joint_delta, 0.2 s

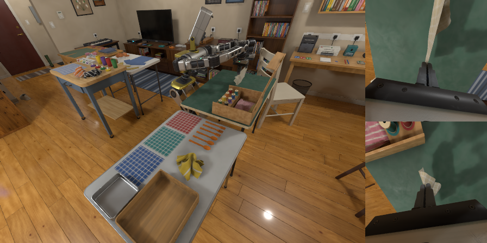R joints 101 -12 -85 60 -82 97 -18, 436 125 174, 0 0 -100, -100 -1 0, 2. L joints 95 60 -79 102 96 -105 -46, 432 297 172, 0 0 -100, -100 -3 0, 2. Torso joints 292. Base. Camera 899 -1179 728, -52 57 -63, 78 63 -7

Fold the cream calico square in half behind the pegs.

R523502512484507519486503 L521481514480509476503502
